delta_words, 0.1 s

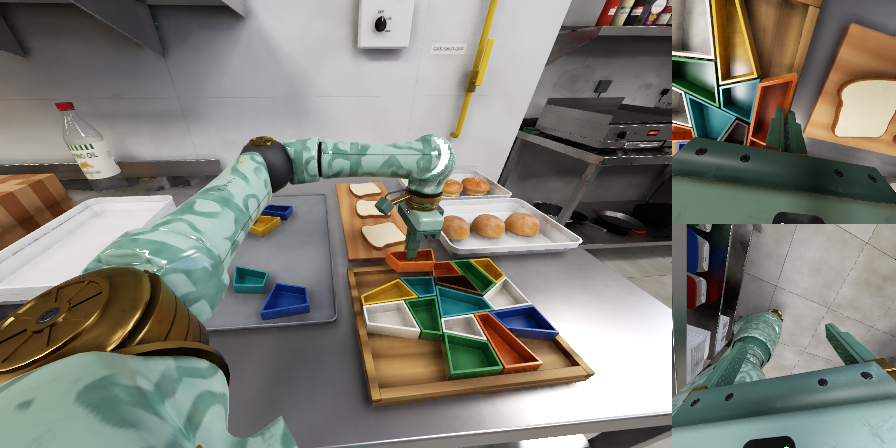R 398 215 -186, 0 100 0, 63 0 -77, 110. L 168 351 410, 0 100 -1, -10 1 99, 3. Base. Head 50 34. Camera 1303, 0 56 83, 100 0 0

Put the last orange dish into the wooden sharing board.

R right 0 L left 1 down 6 near 1 close 3 B500500500
